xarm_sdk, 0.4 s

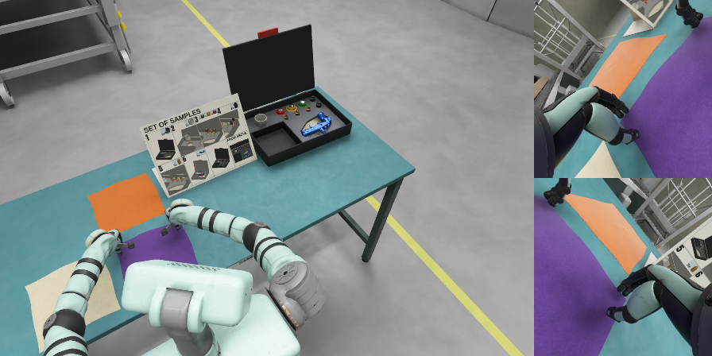R 638 -114 20, 0 0 -100, 100 8 0, 31, tips 13 18 105, 17 61 106, 4 62 105. L 651 93 20, 0 0 -100, -98 20 0, 32, tips 13 -18 105, 18 -62 105, 4 -62 105. Base. Camera -223 5 1180, 57 -35 -75, -52 -85 0
right.set_servo_cartesian([637.8, -113.9, 20.2, 180.0, -0.1, 94.5])
right.set_gripper_position(327)
right.move_thumb(13.0, 17.8, 104.6)
right.move_index(17.4, 61.0, 105.6)
right.move_middle(3.6, 61.9, 105.3)
left.set_servo_cartesian([651.5, 92.9, 20.4, -179.9, 0.2, -101.7])
left.set_gripper_position(333)
left.move_thumb(12.7, -17.6, 104.7)
left.move_index(17.8, -61.7, 105.3)
left.move_middle(3.7, -61.8, 104.9)
base.move(0.0, 0.0, 0.0)

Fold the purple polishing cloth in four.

right.set_servo_cartesian([638.4, -114.2, 17.6, 180.0, -0.1, 94.5])
right.set_gripper_position(332)
right.move_thumb(13.2, 17.5, 104.6)
right.move_index(17.4, 61.2, 105.6)
right.move_middle(3.6, 61.2, 105.2)
left.set_servo_cartesian([652.3, 92.7, 16.1, -179.8, 0.1, -101.8])
left.move_thumb(12.5, -17.3, 104.7)
left.move_index(17.7, -61.1, 105.1)
left.move_middle(3.7, -61.8, 105.4)
base.move(0.2, 0.3, 0.0)
